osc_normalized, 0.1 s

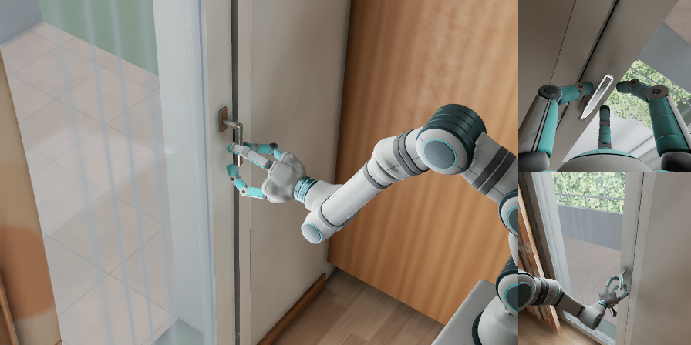R 755 -41 976, 100 0 0, 0 100 0, 49, tips 0 -33 179, 30 18 179, -30 18 179. Camera -197 1170 2302, 44 -60 -67, -80 -60 1

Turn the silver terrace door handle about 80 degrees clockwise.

[0.005, 0.000, 0.000, 0.000, 0.000, 0.000, 0.56, 0.000, 0.008, 0.000, -0.008, -0.004, 0.000, 0.008, -0.004, 0.000]
